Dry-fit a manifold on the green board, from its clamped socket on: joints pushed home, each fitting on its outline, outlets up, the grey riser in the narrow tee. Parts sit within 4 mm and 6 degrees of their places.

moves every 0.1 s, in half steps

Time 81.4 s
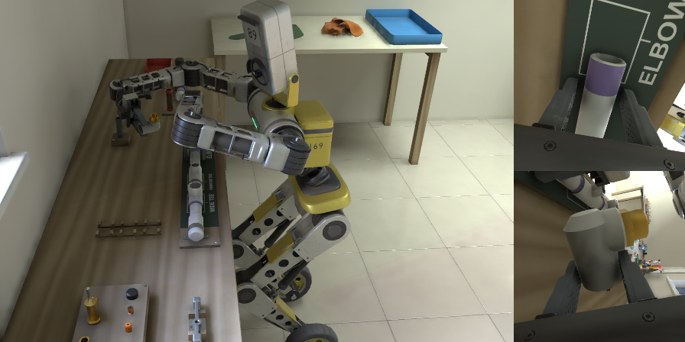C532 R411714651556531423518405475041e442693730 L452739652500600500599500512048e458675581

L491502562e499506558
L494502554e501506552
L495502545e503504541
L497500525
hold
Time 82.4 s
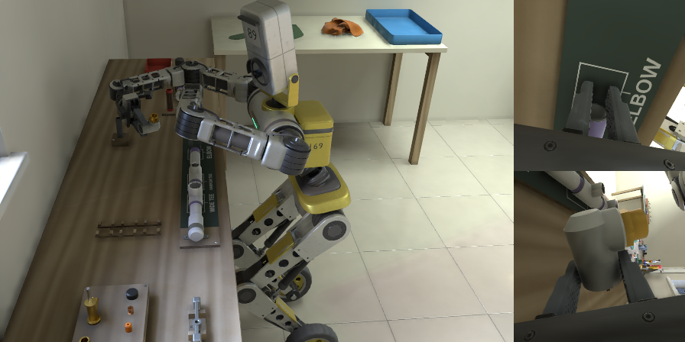C532 R411714651556531423518405475041e442693730 L450739665500600501599500512016e458676593

hold
L500500493
L502500487
L501500484
L500500486497500501500
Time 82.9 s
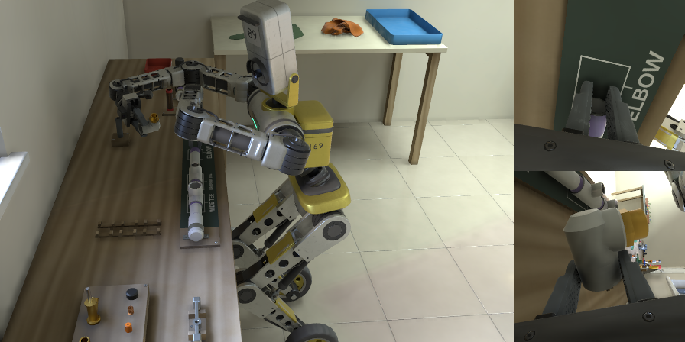C532 R411714651556531423518405475041e442693730 L451739663500600500599500512016e458676591

L499500484496500499500
L499498477491500499500
L498500467488498499500
R501498496 L498504457488498499500
L496506456
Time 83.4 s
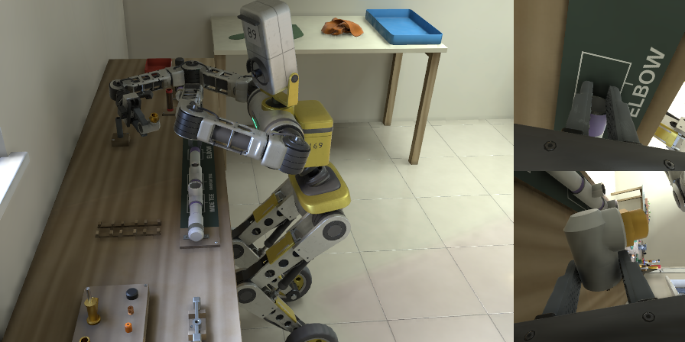C532 R411714652556531423518405476041e442693730 L451739662500600499599500512016e458675591

L497506462
L501500496500500500500 B500500500
hold
hold
hold
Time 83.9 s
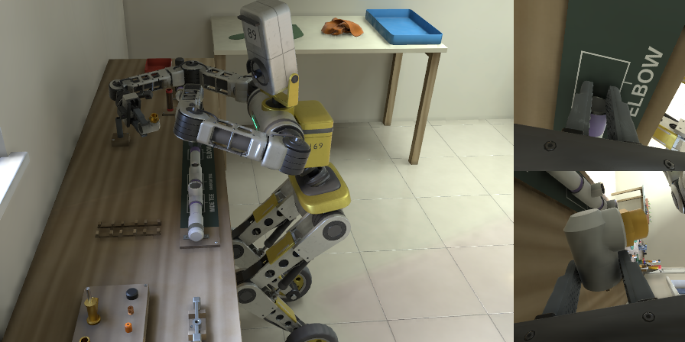C532 R411714651556531423518405475041e442693730 L451738662500600502599500512016e458676590

R500500500
L498502499497500501532
L496502509496500499500
L497502515
hold
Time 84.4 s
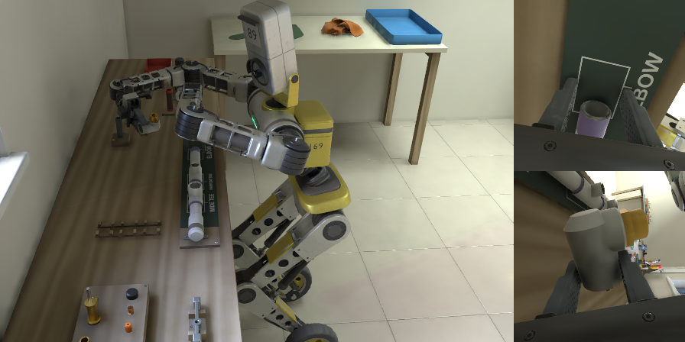C532 R411714651556531423518405475041e442693730 L451739664500600499599500512048e458676593

L500500493
L502500472
L505498457
L506498456e501488457
L504498466
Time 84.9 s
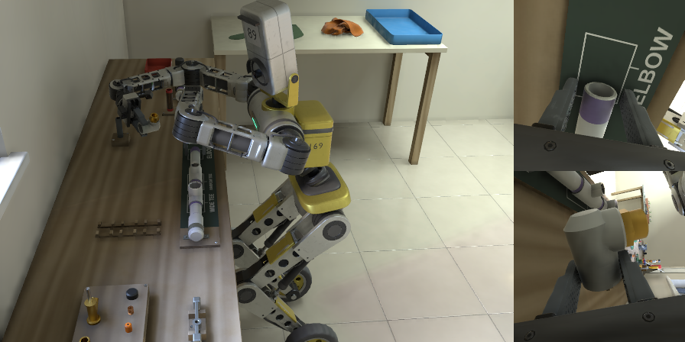C532 R411714651556531423518405475041e442693730 L451738658500600499599500512048e458675586

L501500484
hold
hold
L502500501500500500460
L502500501500500500460
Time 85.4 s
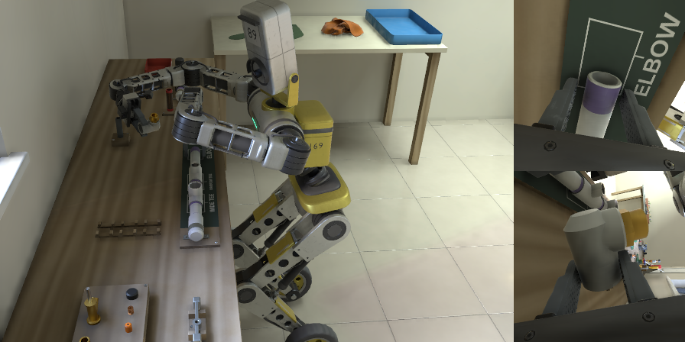C532 R411714651556531423518405475041e442693730 L452738655500600499599500512043e458675584

L500500500500500500460
L500500500500500500490
L500500500500500500490
L500500500500500500490
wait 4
L499500502
L499500504
hold
hold
L499500504500500500516
hold
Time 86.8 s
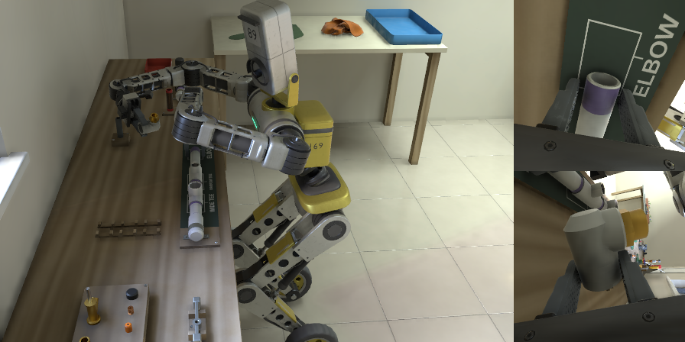C532 R411714651556531423518405475041e442693730 L451738655500600499599500512048e458675584

hold
hold
L500496500
L500478500
L498458499499502502500
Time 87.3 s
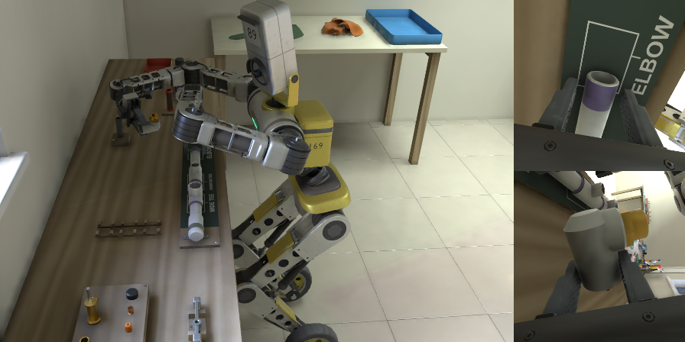C532 R411714651556531423518405475041e442693730 L452735655500600499599500511048e458674584

L495440494502508504500
L489432488505516506500
L485438480509522508500
L483448476509528511503e511480456
L479454474509530511500e512484455
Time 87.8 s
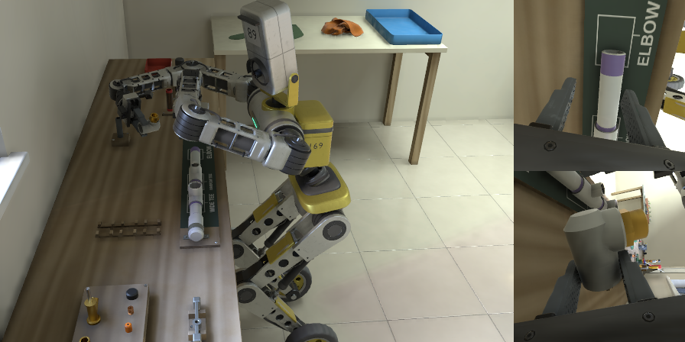C532 R411714651556531423518405475041e442693730 L448719651493600506599508492051e461668577

L478454475509530511500
L480452476511532512500
L481452475511532512500
L481454475509530511500
L480454476509530511503
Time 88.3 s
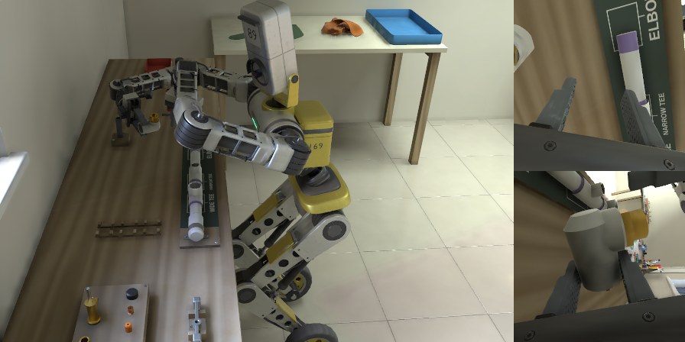C532 R411714651556531423518405475041e442693730 L443707644486597518593520468051e463667565

L480452476511530512500
R501500498 L481452475511530512500
R514496487500494500500 L483454476509528511500
R528490473500488500500 L485458480508526510500e512500472
R545484456500482500500 L487468484507522507500
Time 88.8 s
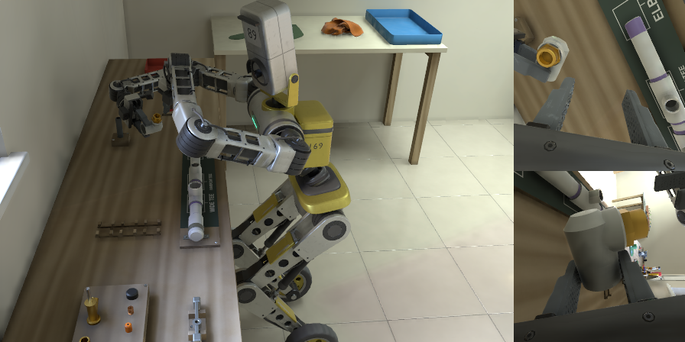C532 R415712647561531427520405476041e441693729 L437693637482593532576534445054e466668555

R555482446500478500500 L491478489505514506500
R559482443500478500500 L496490495502508504500
R555482448500478500500 L499496497
R543486459501482498500
R529490472501488498500
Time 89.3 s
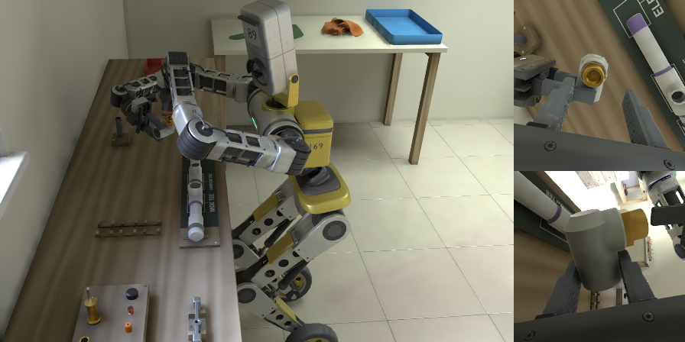C532 R429708634574531440524405480041e437691721 L437691636482592535572537442054e467668553

R515494486
R505498496
hold
R500500500
L499502502
L497516508503500499500
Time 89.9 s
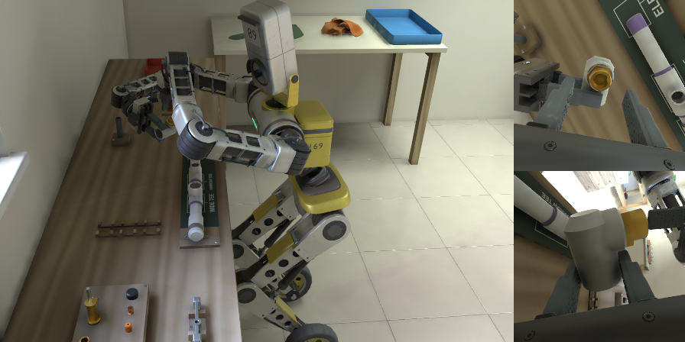C532 R430708633574531441524405480041e437691719 L437691636482592535572537442054e467668554

L495532514504500501500
L493542517504500501500
L492546519
L490546518
L491542516
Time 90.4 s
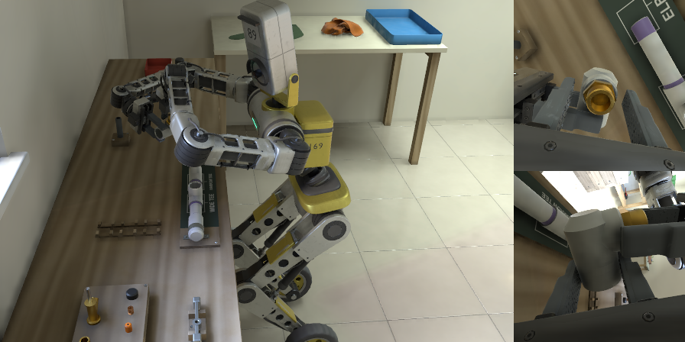C532 R430708633574531441524405480041e437691719 L434702641482591537572538443054e464675554

L493536514
L494530513e495506507
L497516508
hold
hold
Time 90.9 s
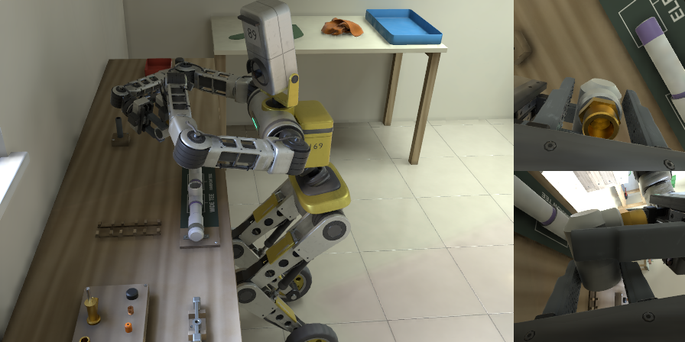C532 R430708633574531441524405480041e437691719 L433709644482591537572538443054e463677556

L500500500500500500460
L500500500500500500460
L500500500500500500460
L500500500500500500490
L500500500500500500490
L500500500500500500490
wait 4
R500500500500500500515
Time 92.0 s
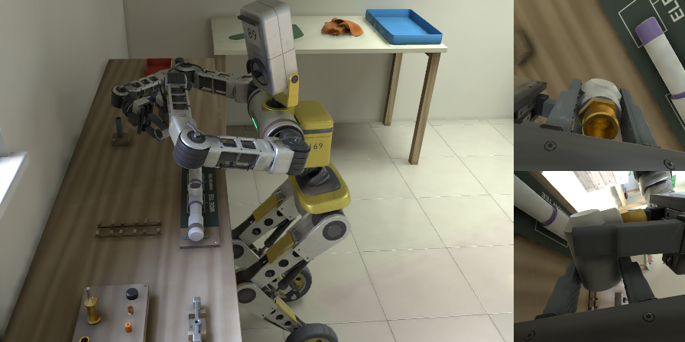C532 R430708633574531441524405480042e437691719 L433709644482591537572538442040e463677556

hold
hold
hold
R490496508
R472488522
R455484537501500503500e499484494
